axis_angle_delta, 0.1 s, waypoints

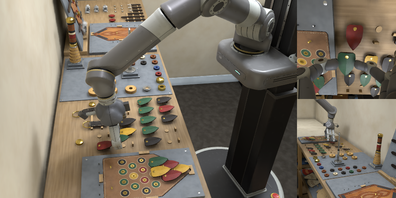R 646 109 58, -15 3 -99, -23 -97 1, 34, tips 0 -30 158, 30 116 164, 0 27 160, -30 115 164. Base. Camera 864 953 861, -30 -75 -59, -93 36 2

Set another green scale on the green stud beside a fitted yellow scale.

position: -3.7 10.0 0.0; rotation: -0.97 0.23 0.10 3.4; gripper: 3.1; thumb: 0.0 0.0 0.0; index: 0.0 0.0 -0.1; middle: 0.0 0.0 0.0; ring: 0.0 0.0 -0.1
base: 0.0 0.0 0.0
